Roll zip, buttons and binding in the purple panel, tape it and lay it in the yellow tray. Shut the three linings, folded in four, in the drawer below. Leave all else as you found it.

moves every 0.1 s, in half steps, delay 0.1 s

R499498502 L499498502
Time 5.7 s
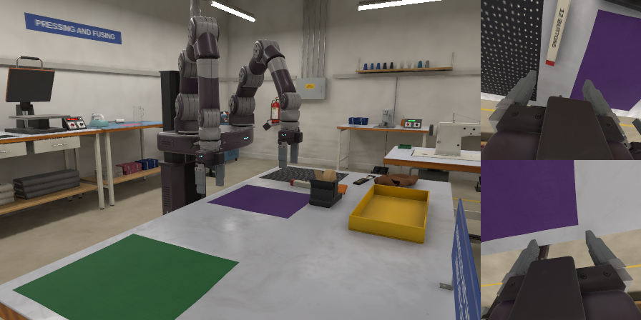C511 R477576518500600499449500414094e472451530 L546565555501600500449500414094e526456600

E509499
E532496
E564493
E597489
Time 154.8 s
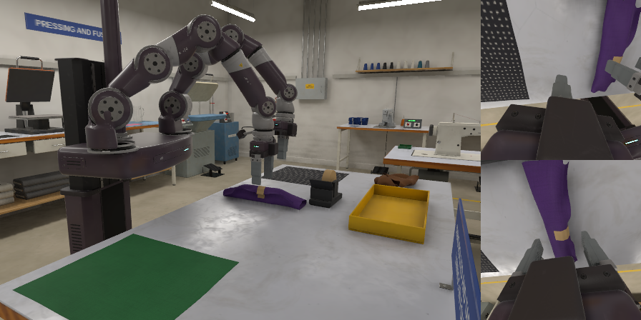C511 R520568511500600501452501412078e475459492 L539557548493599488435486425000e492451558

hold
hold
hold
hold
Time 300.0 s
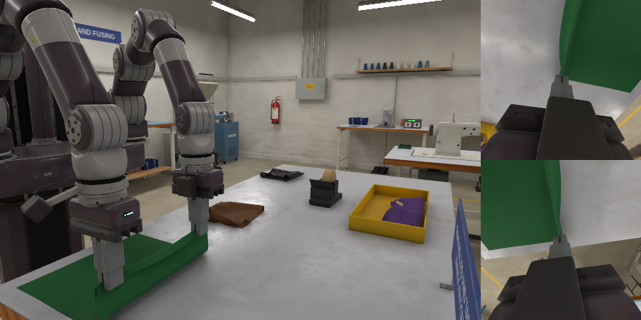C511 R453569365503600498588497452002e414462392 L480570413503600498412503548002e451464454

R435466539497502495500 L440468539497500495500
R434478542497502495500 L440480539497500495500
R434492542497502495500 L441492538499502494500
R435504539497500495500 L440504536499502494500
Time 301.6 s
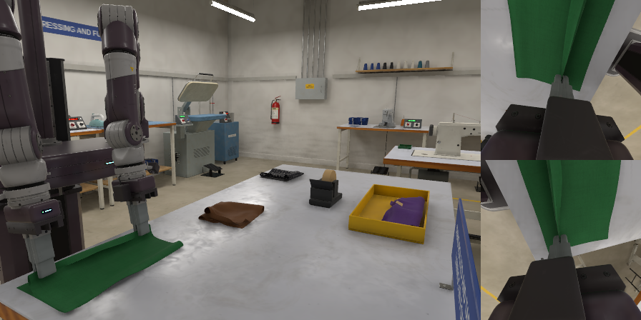C511 R415580388515598491585483451002e388458407 L444581434514599491414517549002e428459464

R497498502505502509500 L490498506505500509500
R497498502510502517512 L480500510510500517512
R497504502509500515500 L485502507508500514500
R495506503504500507515 L491504505503500505512
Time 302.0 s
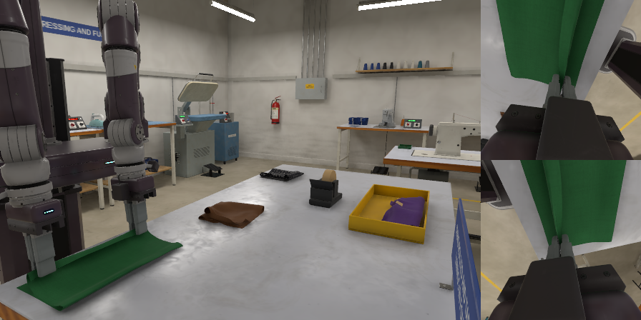C511 R414579388507600496586492450014e395455401 L441581435507600496414508550014e430456458

R491500508 L491500508
R489496509 L489498509
R487502510 L486504511
R482512513 L479512515
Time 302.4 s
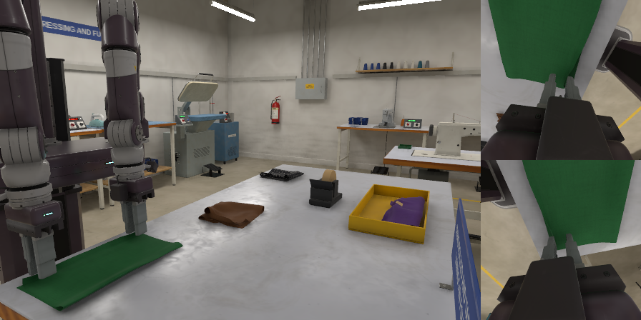C511 R412580389506600497586493450022e397455400 L440581436506600496413507550022e430456456

R474512516 L469510519
R469504519 L463504525
R472486519 L467488522
R479470515 L477470516
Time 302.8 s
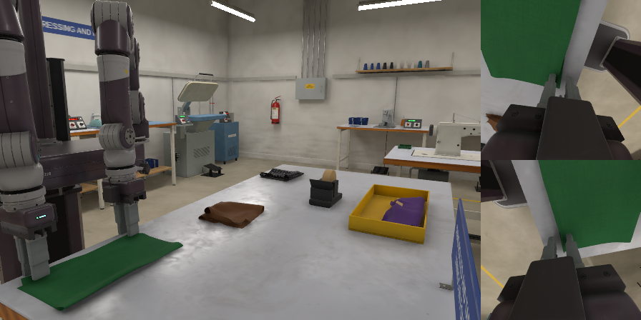C511 R407582392506600497586493450022e392457403 L433583440506600496414507550022e426458459

R489472509 L489474509
L496490505
hold
R498500501e496502505
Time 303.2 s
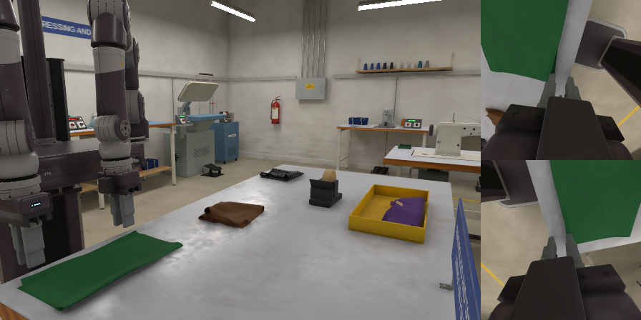C511 R405577394506600497586493450022e390452405 L431578441506600496414507550022e423453462

hold
R500496500498500501520e483504515 L505488501499502498514e499500498
R503490498e487498510 L519466500497502495500e502474522
R502488496500502500500e498492501 L531450500495502491500e503464543
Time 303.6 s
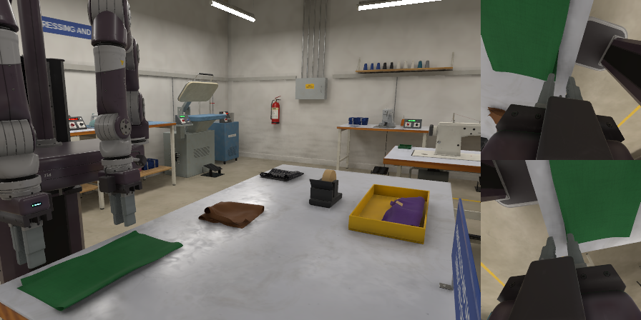C511 R405577393506600496586493450040e388453407 L432577441507600496414508550036e424453462

R503486498500506500500e501490497 L540444501495502491500e503464552
R503486498500514500500e500488500 L550448505495502491500e506468552
R503486498500522500500 L561456508494502490500e510476548
R505486497500528500500 L570464511493502488500e513484541
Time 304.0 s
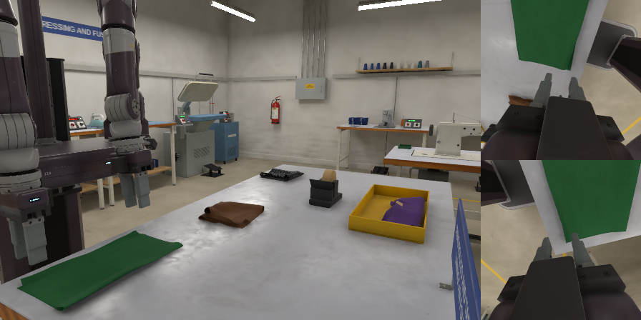C511 R406574393506600496582493443042e387451407 L442565442513599491416516551036e425445472

R507486496501532502500 L577472514494502487500e516490537
R507484496503534501500 L580476517494502487500e516496535
R506486494503534501500 L583476517493502485500e517496532
R509488492500534500500 L583474517492502486500
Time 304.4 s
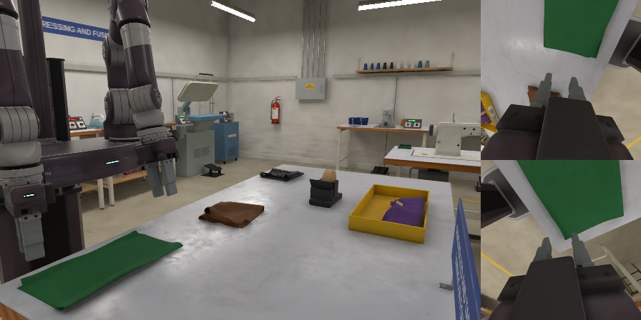C511 R407571391504600497566495425042e387449408 L459560445521597486418526551036e429442480

R511490491500536500500 L579476515493502488500
R511492491501536502500 L577478514494502487500
R513494490503536501500 L572478515494502487500
R513496490503538501500 L568478515495502489500
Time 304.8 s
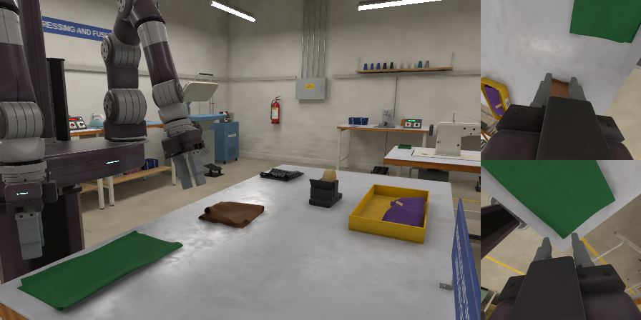C511 R410569389503600496543496410042e387448408 L476555448529594480422535551036e433441485

R513498487500538500500 L567478513495502489500
R513500487500536500500 L553482510495502491500
R513500490503536501500 L526490505497500495500
R511500491503536501500
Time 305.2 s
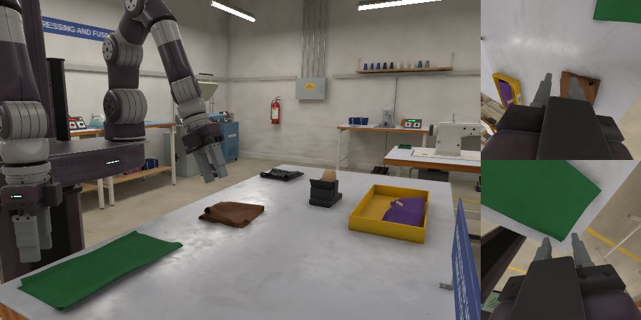C511 R413569386502600497516497401042e389449406 L488552451534591476425541551036e438440487

R513500490500536500500
R511500491500534500500
R511502491500534500500
R511502491500532500500
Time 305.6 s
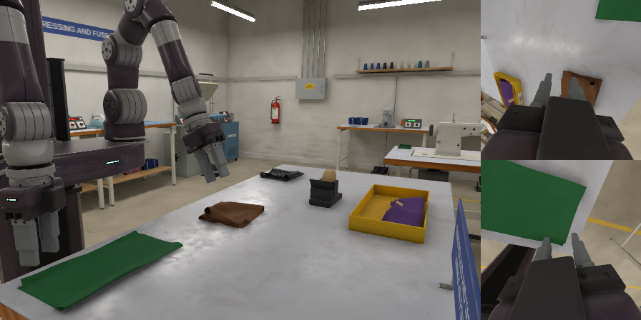C511 R416570384501600498488498401042e391450404 L488551450535591476425542551036e438441488

R511500491503530501500
R509500492503530501500
R509500492500530500500
R509502492500528500500
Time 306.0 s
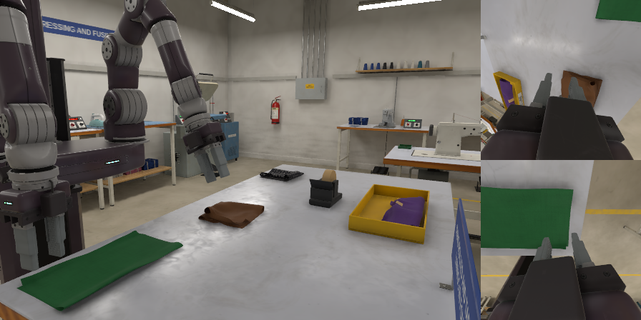C511 R419570382500600500465499406042e393451403 L488551450535591476425542551036e438441488

R509500492500528500500
R506500494500522500500
R502500499500512500500
R500498500
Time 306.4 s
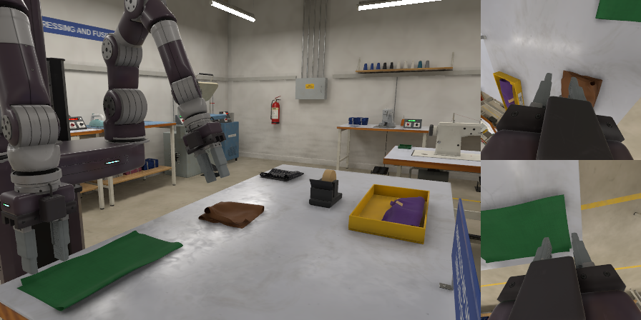C511 R421571380499600500449500414042e394453401 L488551450535591476425542551036e438441488

hold
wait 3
R497500499 L497498499
hold
hold
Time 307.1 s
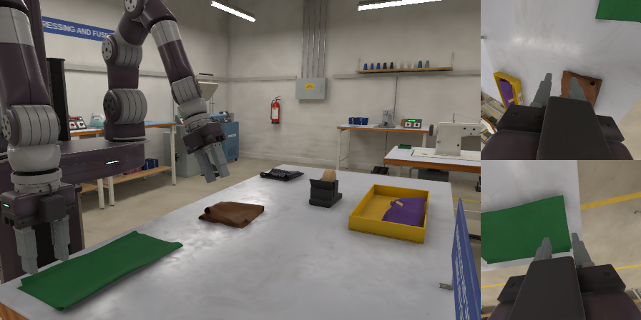C511 R421571380500600500448500415042e394453401 L488551450535591476425542551036e438441488

hold
R503522501505496497500
R507546500509494495500
R506550499
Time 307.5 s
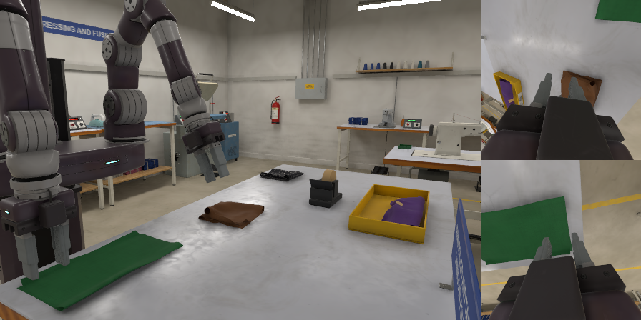C511 R421575380501600502450503414042e395454400 L488551450535591476425542551036e438441488

R503542498
R500532500
R499524503499500498500
R499514503
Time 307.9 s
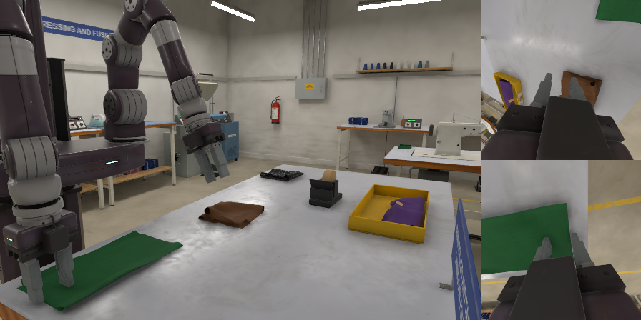C511 R422584379501600504450504413042e400462395 L488551450535591476425542551036e437441488

R498504501
hold
hold
R502504508
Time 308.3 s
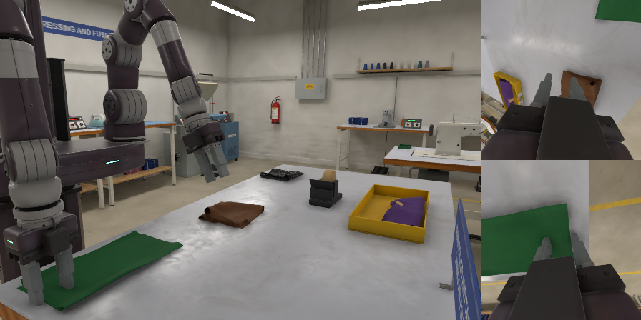C511 R422584379502600503450504413042e400463395 L488551450535591476425542551036e438441488

R506504513502500499490
R508504516502500499486
R509504518503498501490
R506504517501500502490
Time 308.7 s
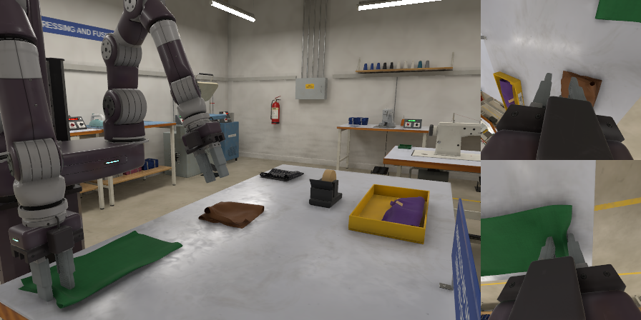C511 R424584382503600503450504413023e401463396 L488551450535591476425542551036e438441488

R505504516500500500490
R502506511500500500491
R499506505500500500493
R498506504501500502495
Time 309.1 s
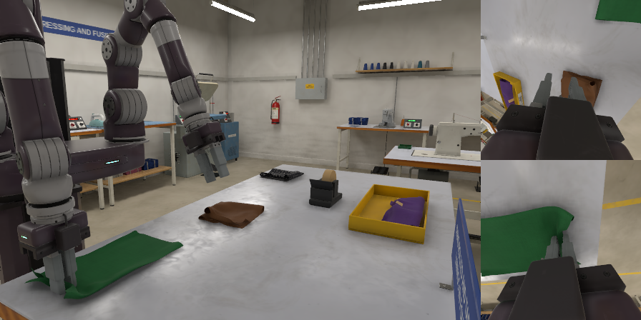C511 R425584384503600503451504413007e402462397 L488551450535591476425542551036e438441488

hold
hold
hold
R498506504500500500490
hold
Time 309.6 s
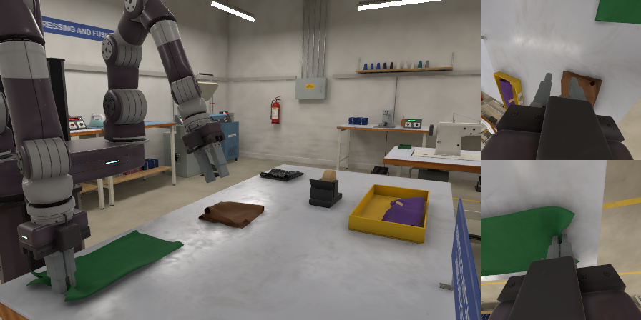C511 R425584384502600503451504413006e402462397 L488551450535591476425542551036e438441488

hold
hold
R500488507 L511498510
R504470514 L523498519
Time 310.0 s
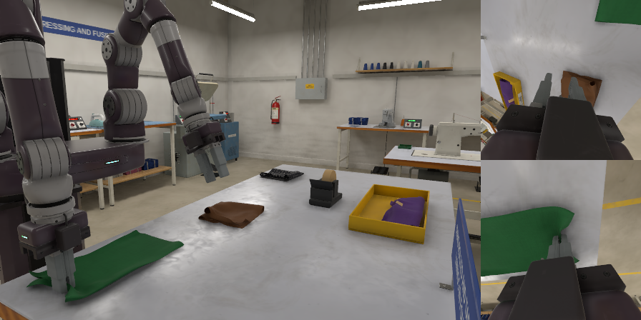C511 R425584384502600503451504413004e402462397 L488551450535591476425542551036e438441488

R511456522497500502500 L529500525
R516448530495500503500 L531498528
R519446542496500505500 L534496529
R524448547494500506500 L535496528
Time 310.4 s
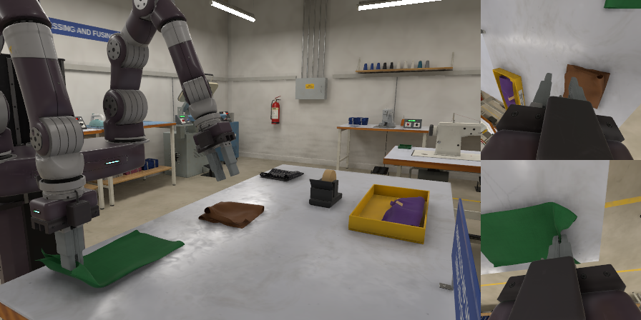C511 R428574389501600501450501413004e400456404 L495552456535591476425542551036e443439488

R528452551493500504500 L535498528
R529458555493500504500 L535498528
R530468557493500504500 L533496527
R530480557493500504500 L532496525
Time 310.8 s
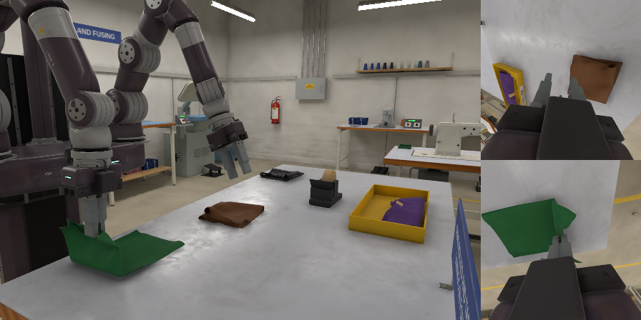C511 R434564401497600495451494413004e399449414 L503552462535591476425542551036e450439490

R530492557493500504500 L531496523
R530504557494500506500 L527496521
R529514555493500504500 L514496512
R528522553493500504500 L504496502
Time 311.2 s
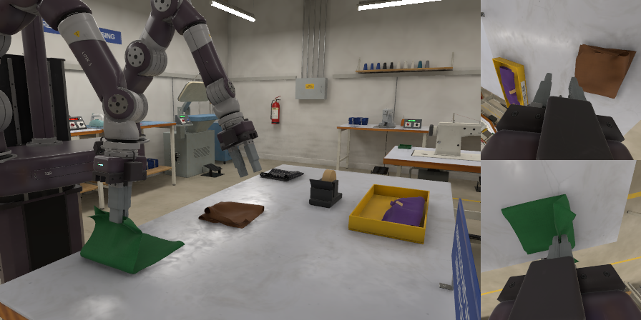C511 R441564413493599489451487414004e403450423 L509552467535591476425542551036e454440492

R525530548493500504500
R522534543495500503500
R518536538497500502500
R515536533497500502500
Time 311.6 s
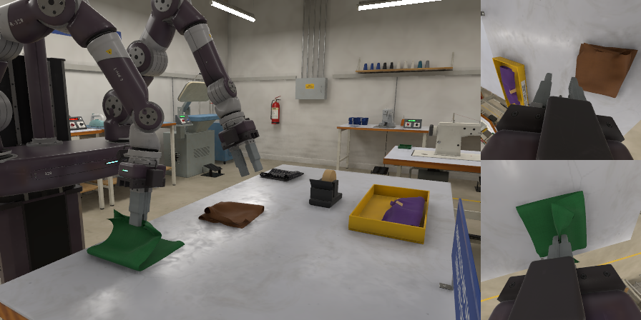C511 R447570424490598484451481415004e411457430 L510551467535591476425542551036e454440493

R512540523
R507540515
R502524508499500498500
hold
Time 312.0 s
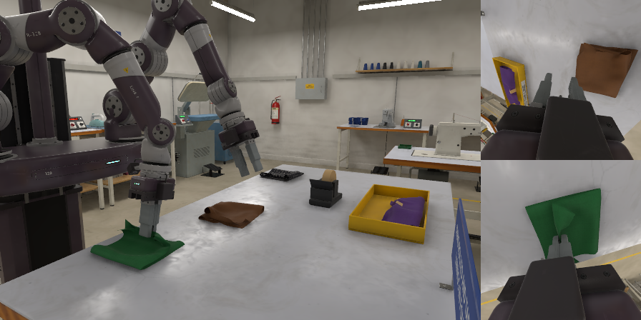C511 R450579428489598483452479415004e417464434 L510552467535591476425542551036e454440493

R496500500
hold
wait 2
R499498498
R498498497 L496498498
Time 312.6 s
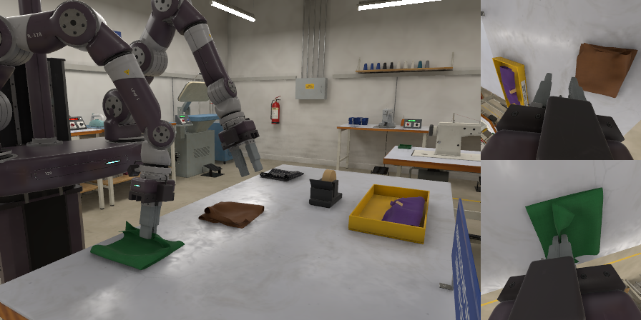C511 R450579429489598482451479415004e418465435 L510551467535591476425542551036e454440493

hold
hold
hold
R497502502505500497500
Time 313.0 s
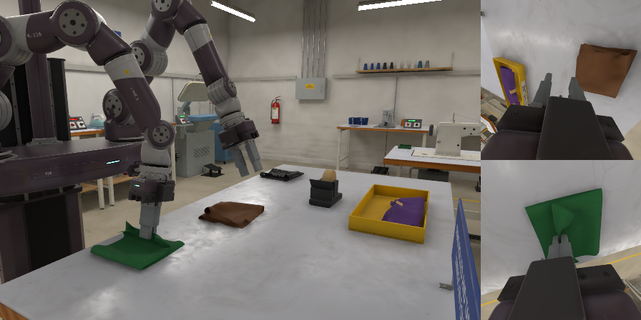C511 R450579428489598482451479415004e418465434 L510551466535591476425542551036e454440492

R498504504510500494510
R499502505512500493500
R500498507510500494508
R499498505507500496500
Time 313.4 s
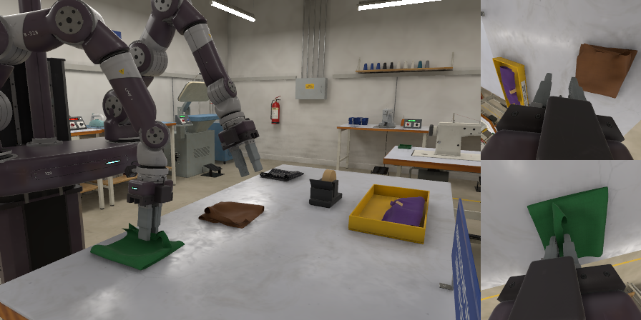C511 R450580429493599489451487414022e417464433 L510551466535591476425542551036e454440492

R501500506
R507504515
R512508528
R517506536
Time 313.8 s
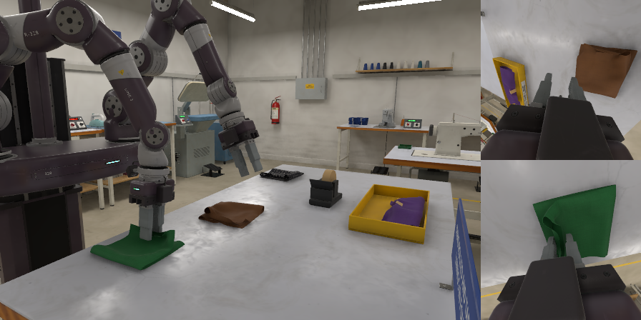C511 R451581432494599491451489414022e417464433 L510551466535591476425542551036e454440492

R518500538
R513482529
R506466517
R494458501503494498500
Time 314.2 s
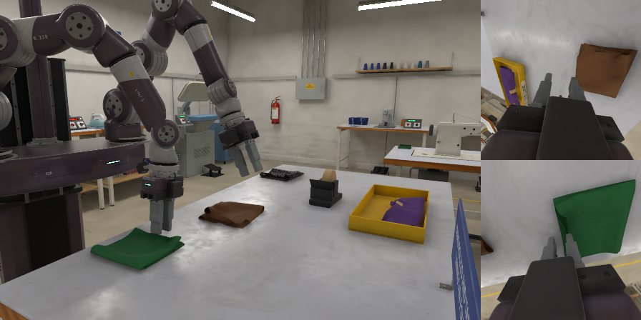C511 R455579439494599491451489414022e419466438 L510552466535591476425542551036e454440492

R480458486505490497500
R468464470506488499500
R462474460508488498500
R460484454508488498500
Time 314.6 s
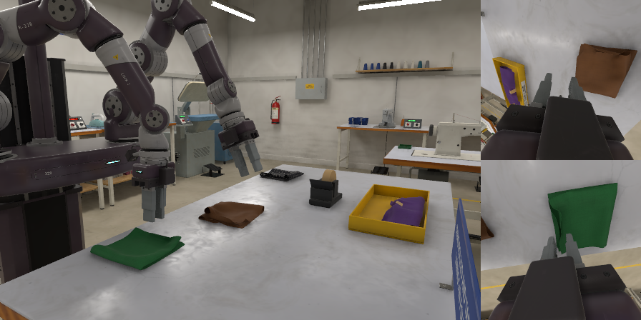C511 R450571435497600494457494410022e413458435 L510551466535591476425542551036e454440492

R460488454505488497500
R462490457505488497500
R465492462506490499500
R479496477503494501500
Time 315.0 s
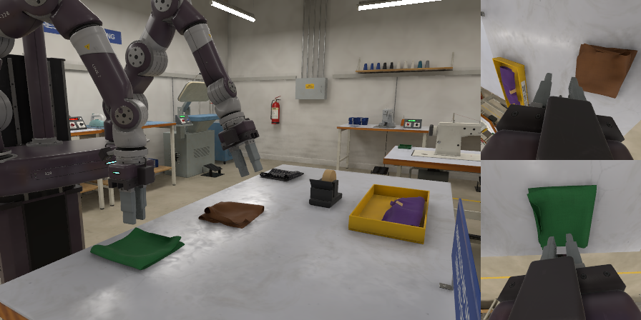C511 R443569425500600500465500406022e406453428 L510552466535591476425542551036e454440492

R493498492500498500500
hold
L498498501
hold
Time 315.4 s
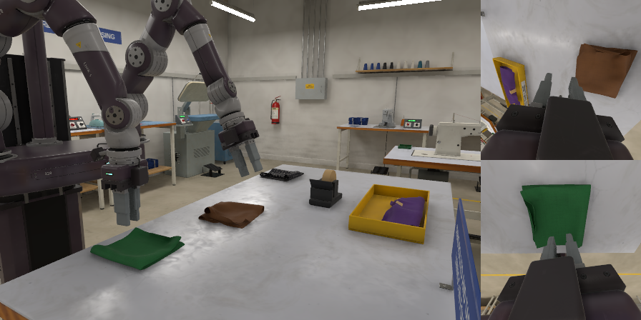C511 R441568423500600500467500406022e404452425 L510552466535591476425542551036e454440492

E499500
E486501
E463502
E432503
E402504
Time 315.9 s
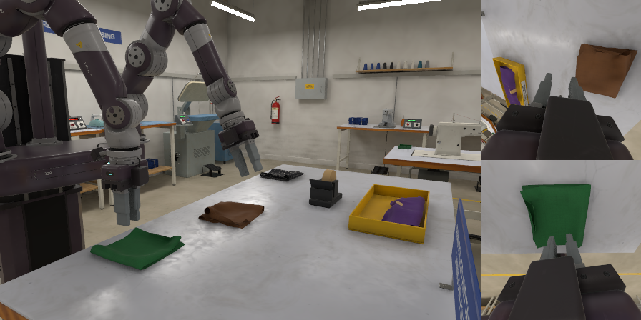C511 R441568423500600500467500406022e404452426 L510551466535591476425542551036e454440492

E375506
E355507
E343507
E340507
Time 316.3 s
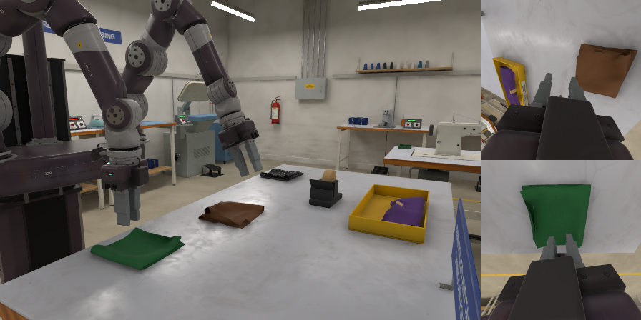C511 R441568423500600500467500406022e405452426 L510551466535591476425542551036e454440492

E346507
E360506
E381505
E410504
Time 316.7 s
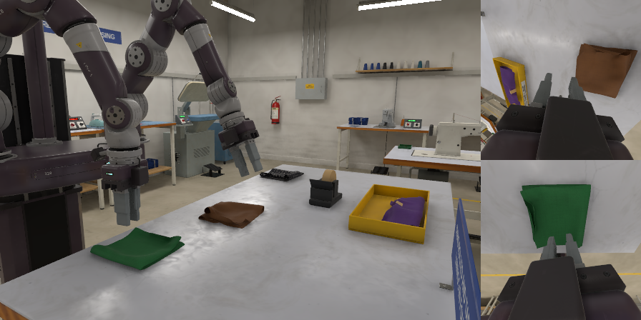C511 R441568423500600500467500406022e405452426 L510551466535591476425542551036e454440492

E443503
hold
hold
hold
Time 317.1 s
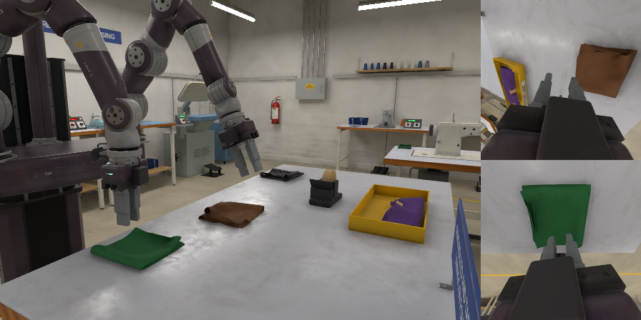C511 R441568423500600500467500406022e405452426 L510551466535591476425542551036e454440492

hold
hold
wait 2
E509500
E530499
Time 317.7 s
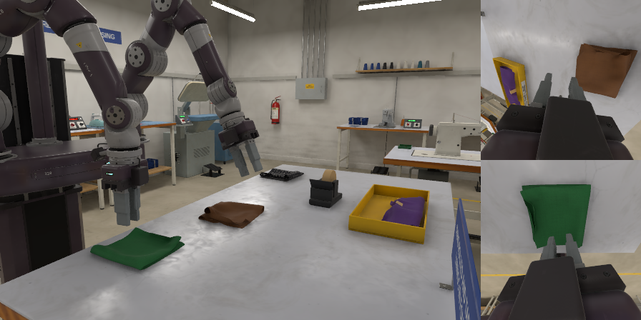C511 R441568423500600500467500406022e405452426 L510551466535591476425542551036e454440492

E559498
E590498
E618497
E640497
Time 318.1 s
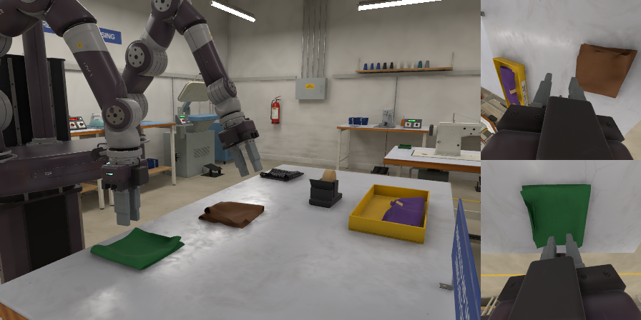C511 R441568423500600500467500406022e405452426 L510551466535591476425542551036e454440492

E654496
E658496
E654496
E640497
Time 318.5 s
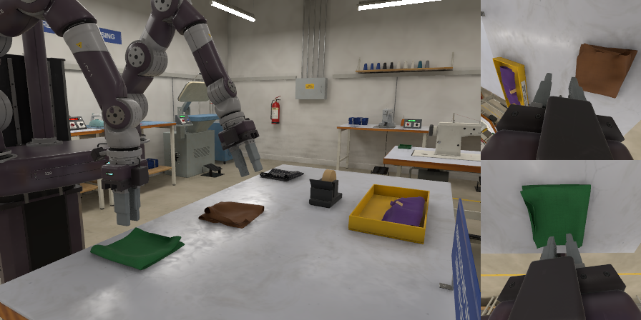C511 R441568423500600500467500406022e405452426 L510551466535591476425542551036e454440492

E619498
E590498
E557499
hold
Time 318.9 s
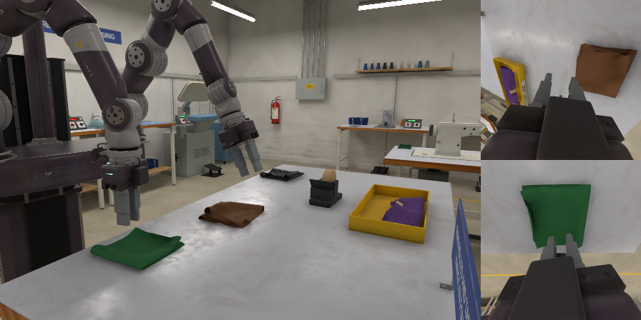C511 R441568423500600500467500406022e405452426 L510551466535591476425542551036e454440492

hold
hold
hold
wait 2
R494512480503508498522
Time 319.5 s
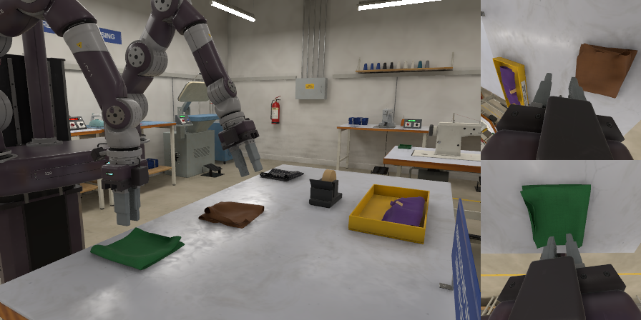C511 R441568423500600500467500406022e405452426 L510551466535591476425542551036e454440492

R493528461507518495500
R495534453507520495500
R494534456507518495500
R494538470503512498500
